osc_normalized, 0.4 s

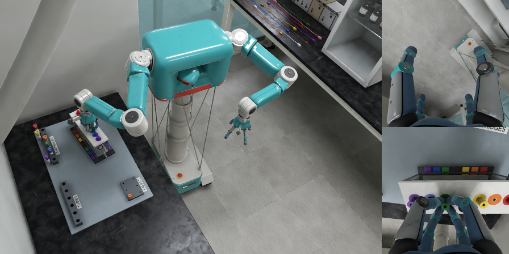R 90 -551 166, 1 1 -100, -85 53 0, 11, tips 0 -13 122, 12 0 123, 0 12 123, -12 0 123. L 394 138 152, 0 0 -100, 0 -100 0, 126, tips 0 73 123, 73 0 123, 0 -73 123, -73 0 123. Base. Camera 1141 -642 1483, -52 33 -79, 44 89 9

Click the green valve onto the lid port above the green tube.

[0.002, 0.000, -0.009, 0.000, 0.000, 0.000, 1.00, 0.000, 0.000, 0.000, 0.000, 0.000, 0.000, 0.000, 0.000, 0.000, 0.000, 0.000, 0.000, 0.000, 0.000, 0.000, 0.000, 0.000, 0.000, -1.00, 0.000, 0.000, 0.000, 0.000, 0.000, 0.000, 0.000, 0.000, 0.000, 0.000, 0.000, 0.000, 0.000, 0.000, 0.000]
